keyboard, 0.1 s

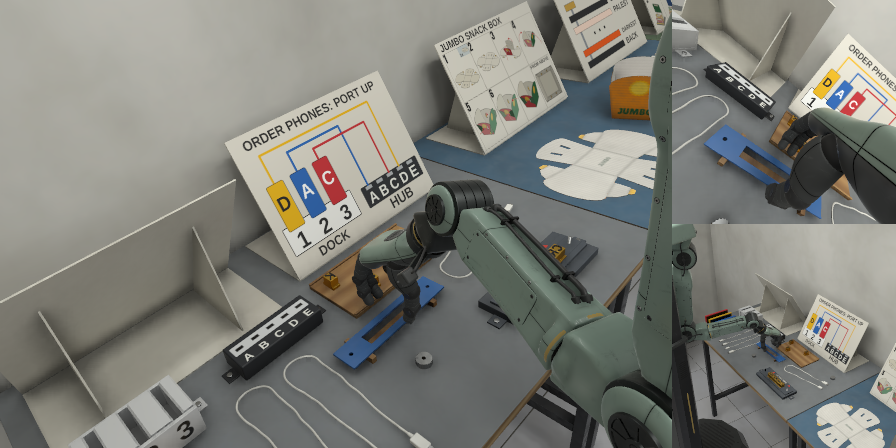R 3 612 652, -1 100 2, -70 -2 72, 59, tips 19 17 149, 30 95 150, 8 95 150, -13 48 80. Base. Camera 660, -8 56 83, 99 14 0

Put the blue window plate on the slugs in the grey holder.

> f5 s1
